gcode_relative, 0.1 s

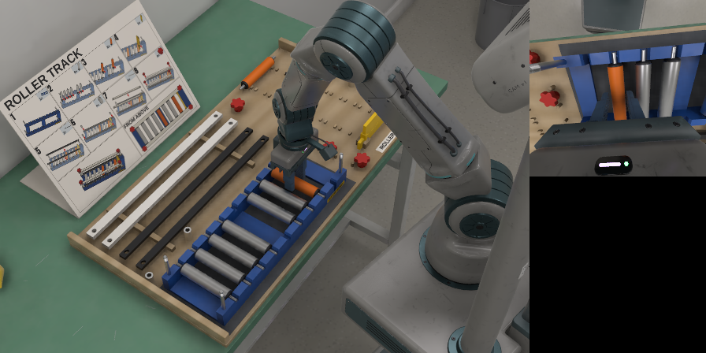R 446 68 876, 0 0 -100, -20 98 0, 31. Base. Camera -303 790 2088, 50 -42 -76, -68 -73 -4

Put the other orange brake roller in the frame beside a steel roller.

G91 G1 X7.3 Y-4.6 Z18.7 A0.0 B0.0 C2.1 S30.9
